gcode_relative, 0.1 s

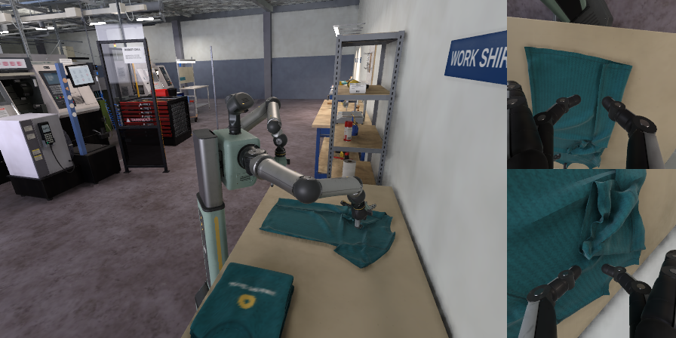R 547 -454 68, 49 23 -84, 76 37 54, 30, tips 0 -25 145, 23 103 129, 0 23 147, -23 103 129. L 277 -84 204, 0 0 -100, 63 78 0, 32, tips 0 25 145, 23 -101 131, 0 -24 147, -23 -103 129. Base. Camera -370 -1327 822, 34 87 -36, 93 -38 -3

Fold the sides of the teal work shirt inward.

T1 G91 G1 X-1.6 Y-0.4 Z2.5 A0.0 B0.0 C0.0 S30.0
T2 G91 G1 X0.0 Y0.0 Z0.0 A0.0 B0.0 C0.0 S31.7
